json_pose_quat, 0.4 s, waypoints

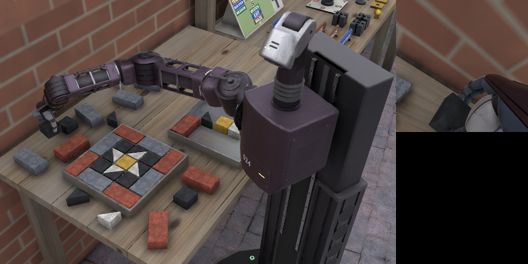R 487 -577 82, 0 -1 -100, 24 -97 1, 45, tips 13 9 105, 20 67 105, 6 67 105, -8 35 47, -18 35 43. Base. Camera 651 611 1002, -39 -65 -65, -86 51 0
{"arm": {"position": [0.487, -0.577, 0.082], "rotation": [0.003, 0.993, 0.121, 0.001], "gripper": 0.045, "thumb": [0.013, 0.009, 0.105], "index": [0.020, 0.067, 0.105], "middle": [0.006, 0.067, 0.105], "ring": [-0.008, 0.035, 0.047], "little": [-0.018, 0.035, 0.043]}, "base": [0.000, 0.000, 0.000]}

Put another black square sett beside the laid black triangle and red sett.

{"arm": {"position": [0.355, -0.518, 0.088], "rotation": [-0.001, 0.929, 0.370, 0.003], "gripper": 0.030, "thumb": [0.014, 0.025, 0.103], "index": [0.020, 0.058, 0.104], "middle": [0.006, 0.058, 0.103], "little": [-0.018, 0.036, 0.043]}}
